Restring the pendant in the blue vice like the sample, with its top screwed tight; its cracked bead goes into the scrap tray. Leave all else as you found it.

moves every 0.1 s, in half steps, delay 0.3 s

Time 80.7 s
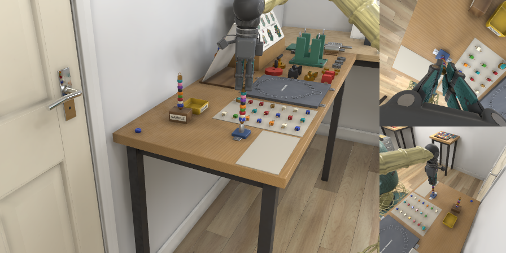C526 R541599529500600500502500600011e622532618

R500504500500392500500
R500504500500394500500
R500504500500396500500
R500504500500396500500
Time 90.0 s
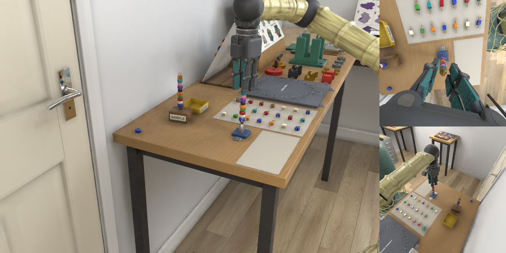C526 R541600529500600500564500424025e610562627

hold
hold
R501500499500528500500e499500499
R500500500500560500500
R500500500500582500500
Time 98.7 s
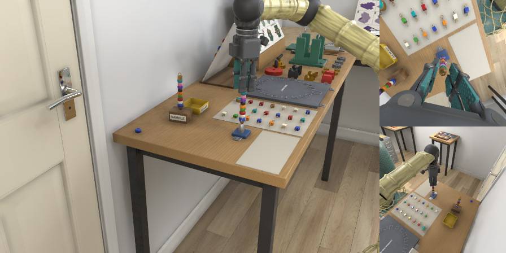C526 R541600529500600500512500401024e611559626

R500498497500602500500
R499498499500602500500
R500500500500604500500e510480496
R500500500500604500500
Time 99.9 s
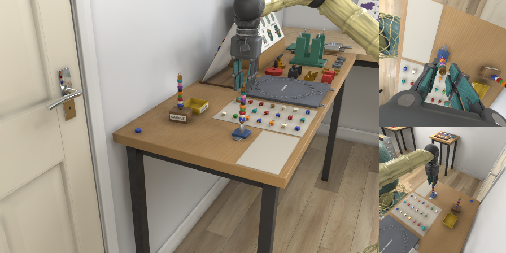C526 R541600529500600500422500562024e618542622

R500498500500604500500
R501500499500606500500e515470487
R501498499500608500500
R500498500500608500500
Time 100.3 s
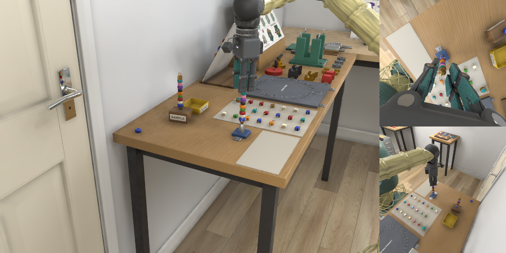C526 R541600529500600500490500599024e621534619

R500498500501606501500
R501498499501606501500
R500498497500608500500
R499498499500608500500e519458470
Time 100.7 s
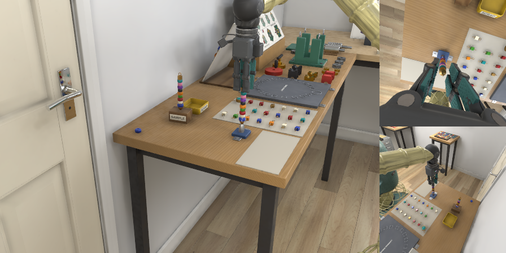C526 R541600529500600500566500575024e625526614

R500498500500608500500
R500500500499610501500
R501498499500606500475
R501498499500578500500
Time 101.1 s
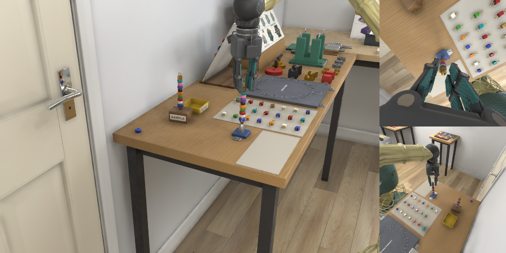C526 R541600529500600500600500502024e629516607

R499498499501546501500
R500500500500522500500
hold
hold
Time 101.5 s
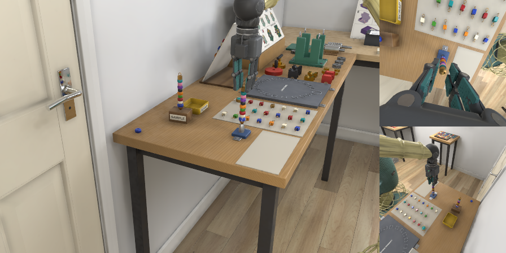C526 R541600529500600500583500445024e633507599

hold
hold
hold
R500500500500470500500e490518519
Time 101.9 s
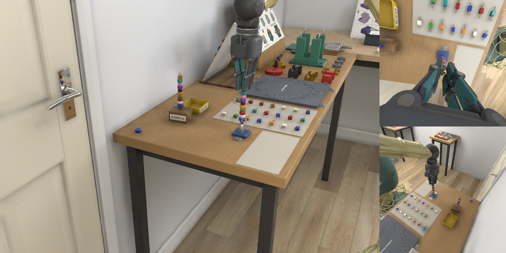C526 R541600529500600500582500442010e633507599

R500500500500438500500
R500500500500414500500
R499500499500396500500
R499500499500390500500e478556544
R499500499500392500500
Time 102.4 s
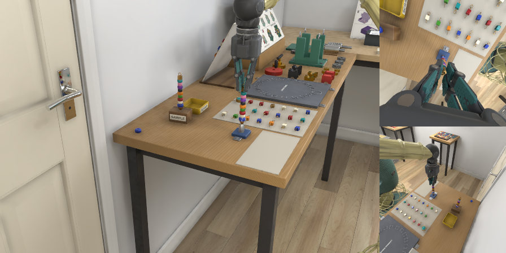C526 R541600529500600500598500480010e631512604

R500500500500392500500
R500500500500392500500
R500502500500392500500
R499502499500392500500
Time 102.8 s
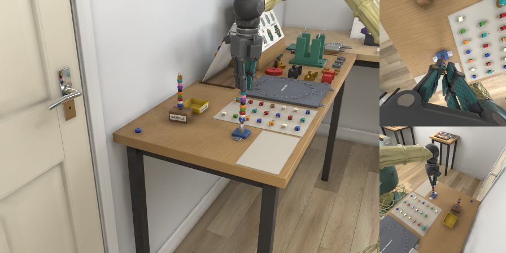C526 R541599529500600500581500559010e626523612

R499502499500394500500e480546526
R499502499500394500500
R500502500499394499500
R500502500500396500500
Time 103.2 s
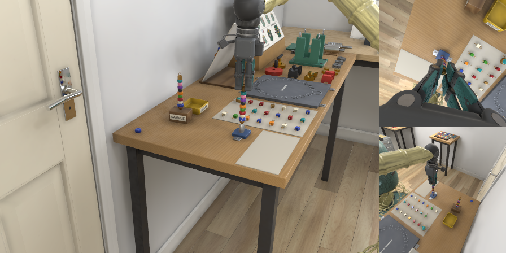C526 R541599529500600500511500599010e622533618

R500502500500396500500
R500502500500396500500
R499502499500398500500e484536512
R499502499501398499500
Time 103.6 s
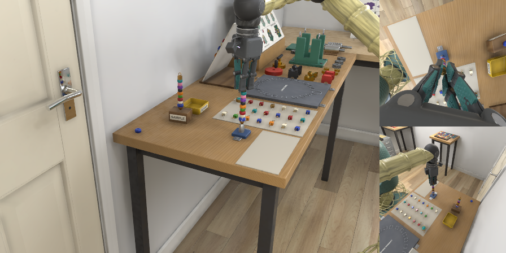C526 R541599529500600500436500577010e619540621

R499502499500398500500
R500502500500398500500
R500502500500396500500
R500502500500396500500
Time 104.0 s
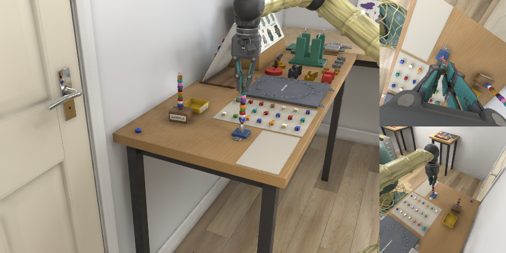C526 R541599529500600500400500509010e616547624

R500502500500398500500e487532506
R500502500500398500500
R500502500500398500500
R499502499500398500500
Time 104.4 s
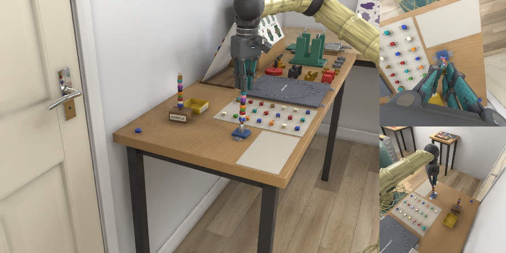C526 R541599529500600500424500435010e614553625

R499502499500396500500
R500502500500396500500e487528503
R500502500500398500500
R500502500500402500514
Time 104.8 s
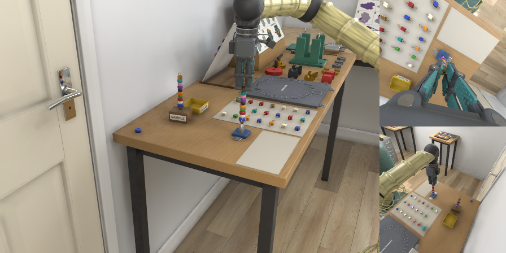C526 R541599529500600500492500400010e611558626

R500502500500426500500
R500502500500456500500
R500500497500480500500
hold
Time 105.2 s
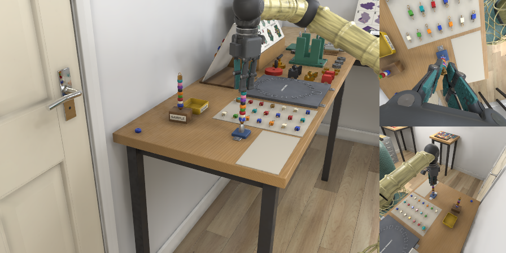C526 R541599529500600500558500418025e609563627

hold
hold
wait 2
R501500499501528501500
R501500499501560501500
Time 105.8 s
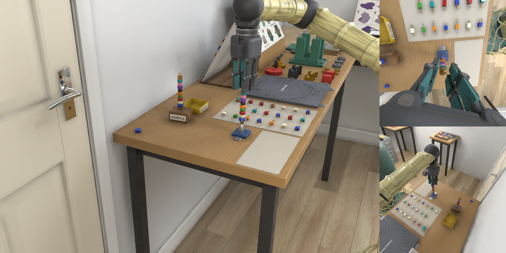C526 R541599529500600500565500424024e609563626

R501498499500582500500e504488499
R499498499500594500500
R499500499500600500500
R501498499500602500500
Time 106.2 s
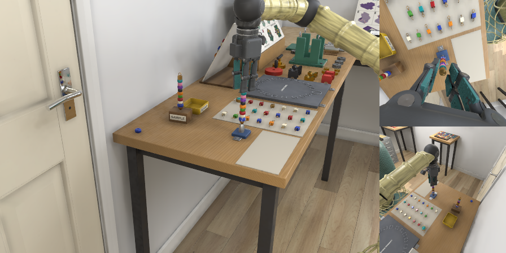C526 R541599529500600500530500405024e610561626

R501498499500604500500
R500500500500604500500
R500500500499602501500e510482496
R500498500499602501500
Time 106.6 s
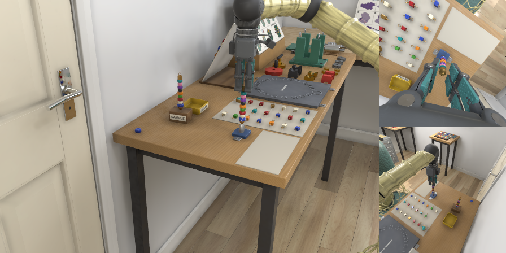C526 R541599529500600500454500411024e612555625

R500498500500602500500
R500498497500602500500
R500500497500602500500
R500498500500602500500e510476494
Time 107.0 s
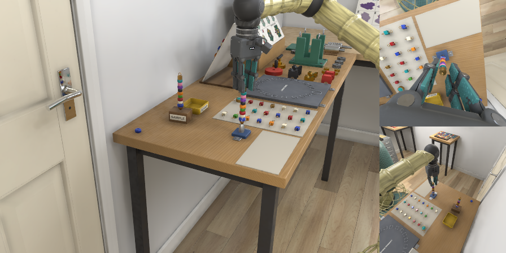C526 R541599529500600500405500469024e615550624

R500498500500604500500
R501500499500604500500
R501500499500602500500
R501498499500602500500
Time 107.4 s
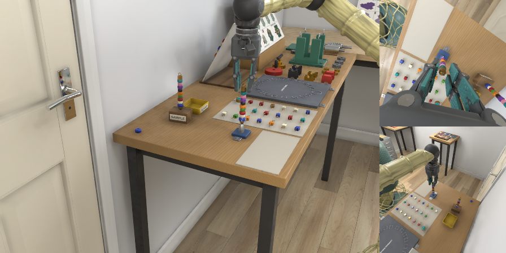C526 R541599529500600500411500546024e617544622

R500498500501602501500e512472489
R500498500501602501500
R500500497500606500500
R500498497500608500500
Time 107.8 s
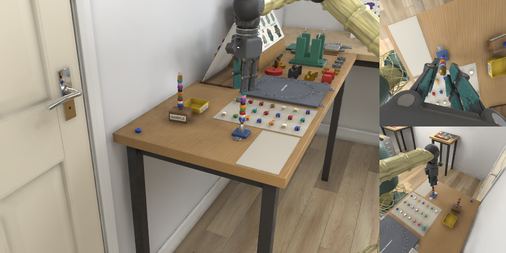C526 R541599529500600500470500595024e620537620

R500498500499606501500
R500498500499606501500
R501498499500608500500e517460477
R501498499500608500500
